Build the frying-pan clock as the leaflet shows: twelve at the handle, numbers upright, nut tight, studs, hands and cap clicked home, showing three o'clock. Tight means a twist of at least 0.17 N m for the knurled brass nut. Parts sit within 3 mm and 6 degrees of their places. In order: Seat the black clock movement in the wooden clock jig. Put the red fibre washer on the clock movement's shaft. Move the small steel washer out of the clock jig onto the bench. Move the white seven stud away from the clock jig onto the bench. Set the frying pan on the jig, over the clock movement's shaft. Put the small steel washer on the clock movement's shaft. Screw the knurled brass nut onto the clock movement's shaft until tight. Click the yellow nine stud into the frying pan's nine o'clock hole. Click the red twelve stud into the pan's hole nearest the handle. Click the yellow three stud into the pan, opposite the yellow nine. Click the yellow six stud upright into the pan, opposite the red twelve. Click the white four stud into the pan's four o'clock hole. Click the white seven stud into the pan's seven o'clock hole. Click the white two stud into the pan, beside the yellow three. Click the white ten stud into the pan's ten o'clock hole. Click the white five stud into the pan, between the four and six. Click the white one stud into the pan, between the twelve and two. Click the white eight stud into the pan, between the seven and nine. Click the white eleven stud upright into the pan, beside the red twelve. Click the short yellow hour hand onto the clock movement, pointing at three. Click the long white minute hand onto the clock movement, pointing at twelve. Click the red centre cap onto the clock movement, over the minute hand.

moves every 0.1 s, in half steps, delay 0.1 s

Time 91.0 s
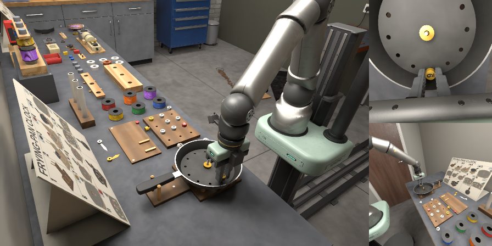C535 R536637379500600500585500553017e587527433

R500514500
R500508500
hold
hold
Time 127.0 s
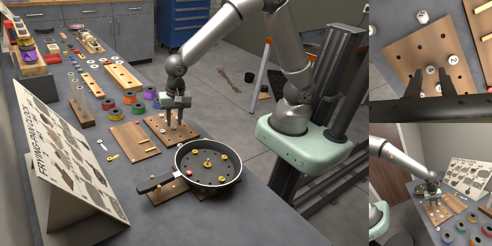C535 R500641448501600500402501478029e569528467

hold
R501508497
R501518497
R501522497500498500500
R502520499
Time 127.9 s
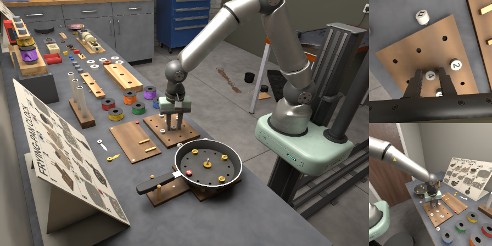C535 R500645447501600500403501477029e567529467

hold
R500500500500500500500
hold
R500498500
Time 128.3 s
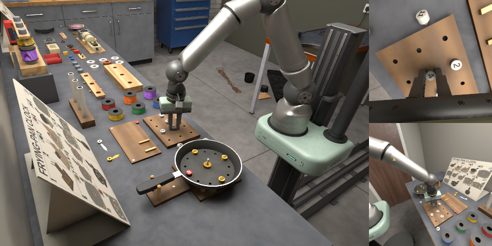C535 R500646447500600500403500477017e567529467

R500488500
R501472497
R513454484500502500500
R527442465500504500500
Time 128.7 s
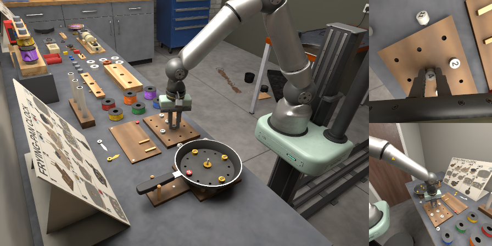C535 R500642447500600500403500477017e569528467

R546450439500508500500
R560464417499512498500
R568474407501514497500
R569480409500514500500
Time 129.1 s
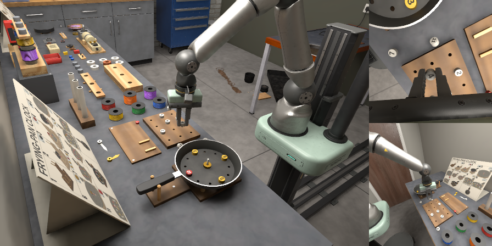C535 R511631432500600500401500484017e581522461

R565486414500512500500
R559492423499512498500
R540516445499508498500
R522538468500504500500
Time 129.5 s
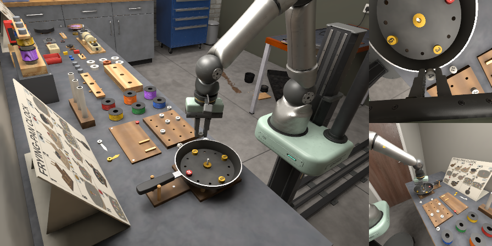C535 R524629414500600500400500494017e586520456

R510542486
R503532498
R500516500
hold
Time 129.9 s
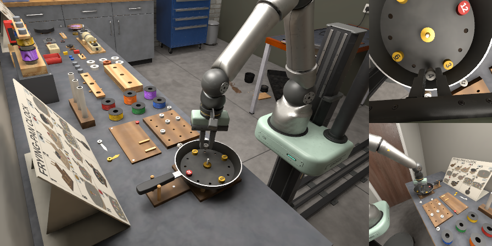C535 R526636411500600500400500495017e583522454

R500500500
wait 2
R500502500
R498506501
R498512501
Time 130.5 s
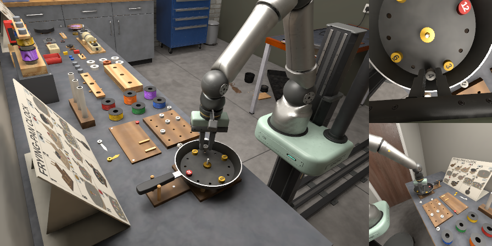C535 R526637411500600500400500495017e582522454

R500514500
R500510500
hold
hold
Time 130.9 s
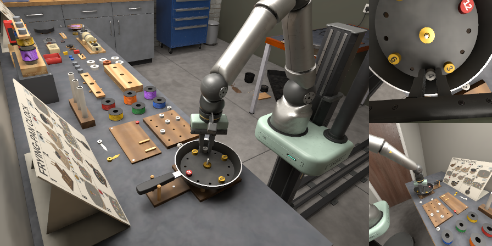C535 R526640411500600500400500495017e581523454

hold
R500504500
R500510500
R500512500
R500516500
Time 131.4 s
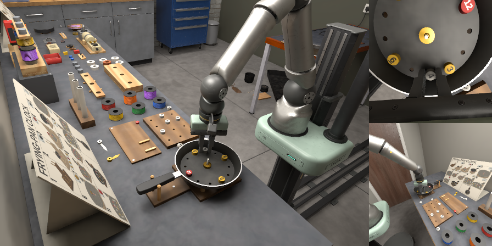C535 R526640411500600500400500495017e581523453

hold
hold
R499508503
R499502503
hold
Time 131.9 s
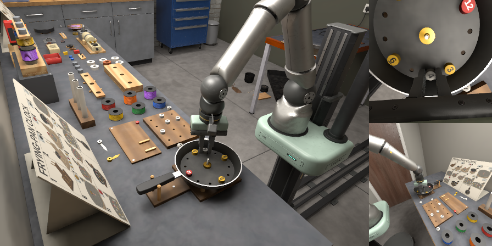C535 R526640411500600500400500495017e581523453

hold
R498500501500500500510
R498500501500500500504
hold
hold
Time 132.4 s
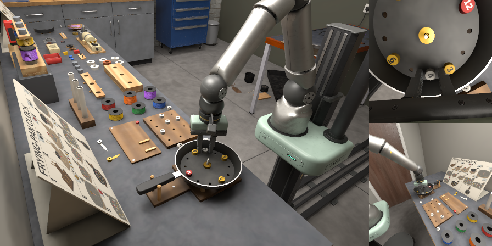C535 R526640411500600500400500495022e581523454

R502494499
R500482500
R502464506500490500508
R503446519500476500500
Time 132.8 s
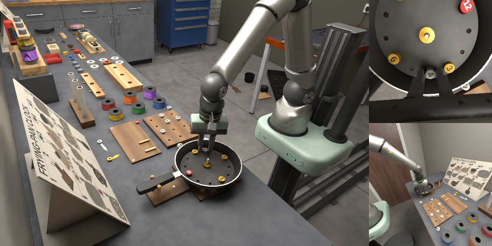C535 R526638411500600500400500494024e583522455

R505448533500460500500
R506472546500442500500
R505492547502442499500
R503500534500456500500
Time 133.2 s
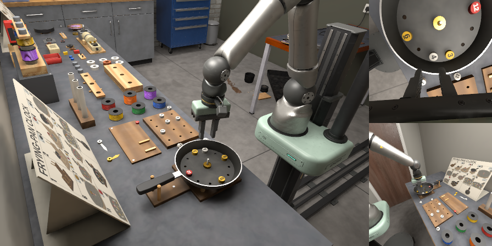C535 R527629418500600500406499465029e589519459

R504508528500460500500
R505514537500452500500
R505528544500444500500
R505548544500442500500
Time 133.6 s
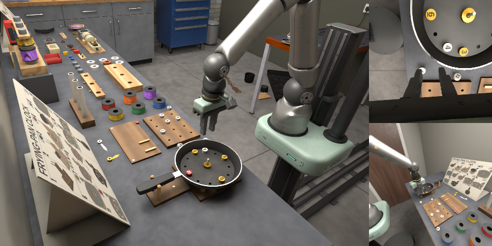C535 R528631426500600500425500434029e591518463

R504554536500456500500
R502542518500478500500
R501524504
R500510500
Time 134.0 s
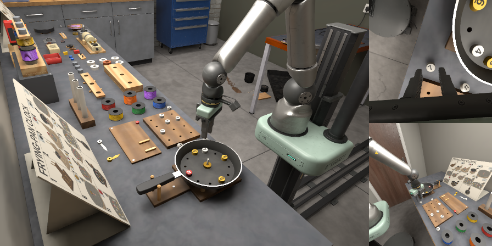C535 R529641433500600499449500414029e586520464

hold
hold
hold
R501508497502498499500
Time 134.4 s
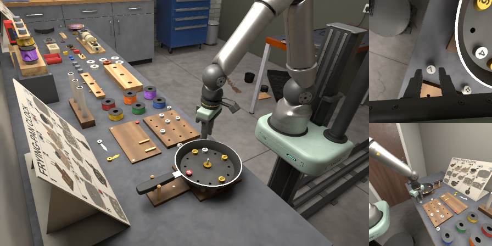C535 R529642433500600499449500414029e586520464

R502518496503498501500
R501524497
R500522500
R498514501
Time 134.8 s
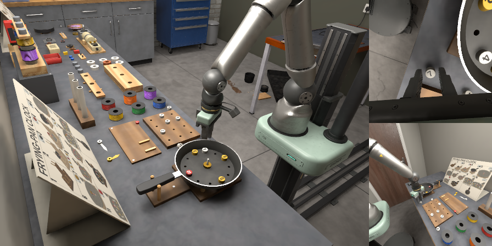C535 R529646433500600501450501413029e582521463

hold
hold
R500500500500500500470
hold
hold
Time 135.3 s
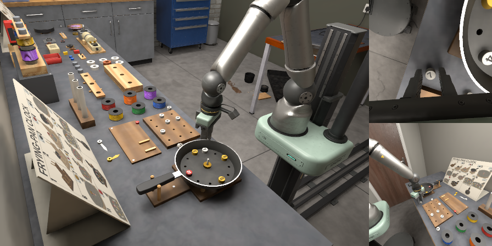C535 R529647433500600501450501413018e582521463

hold
R500498500
R502488499
R502474499500502500500
R503450493500512500500
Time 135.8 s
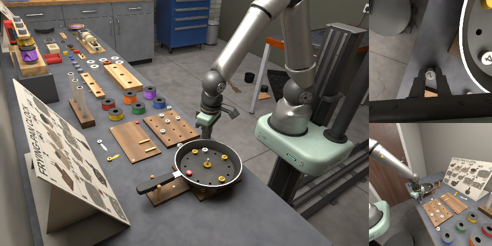C535 R529646433500600501450501413017e583521463

R504434485500526500500
R511438473500550500500
R515452464500570500500
R516468458500580500500
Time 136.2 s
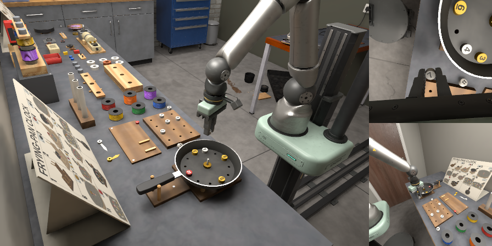C535 R531634429500600501432500426017e592518463

R517482457499580498500
R516490458499580498500
R517494460500580500500
R518498459500580500500
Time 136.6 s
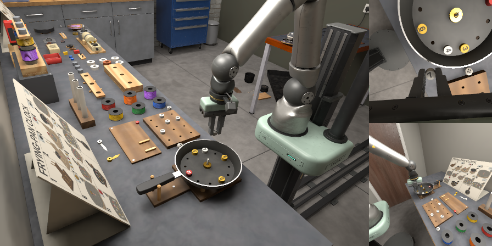C535 R534628420500600500402500479017e596517460

R517498460500582500500
R516498458500582500500
R517500457500580500500
R516502458500580500500
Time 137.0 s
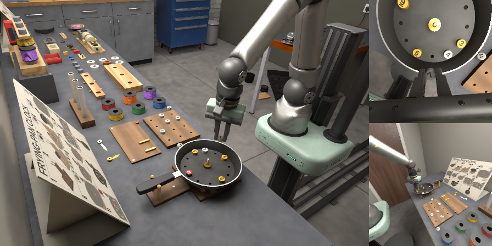C535 R539628410500600501412500547017e596517456

R517502460498580501500
R517506460498580501500
R517512460500580500500
R515526461500574500500
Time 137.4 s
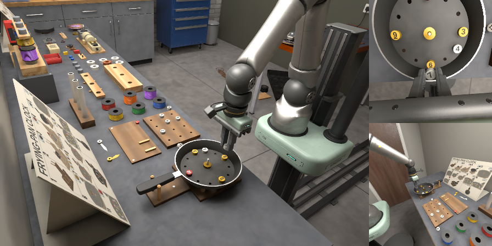C535 R542629401500600500456499590017e595518452

R514536467500564500500
R508536480499540498500
R503528493498516501500e483508492
R502514499
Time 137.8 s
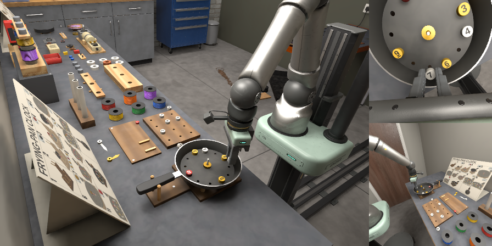C535 R544636395500600501493499600017e591521447

hold
R500500500500500500500
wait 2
R499502498
R497504499500502500500
